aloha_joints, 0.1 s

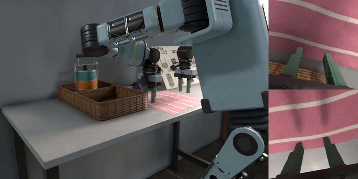R joints 106 36 -117 124 72 -69 0, 341 -148 32, 0 -2 -100, 100 3 0, 40. L joints 92 37 -102 124 66 -80 2, 337 130 30, 1 0 -100, -100 -3 -1, 40. Torso joints 469. Base. Camera -376 832 304, 74 -63 -22, -65 -76 0
[1.606, 0.651, -1.777, 2.169, 1.159, -1.400, 0.039, 0.37, 1.847, 0.633, -2.036, 2.170, 1.253, -1.212, 0.005, 0.36, 0.469, 0.000, 0.000, 0.000]

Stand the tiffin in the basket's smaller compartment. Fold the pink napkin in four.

[1.577, 0.646, -1.793, 2.149, 1.121, -1.379, 0.036, 0.37, 1.816, 0.624, -2.052, 2.152, 1.214, -1.195, 0.011, 0.36, 0.468, 0.000, 0.000, 0.000]
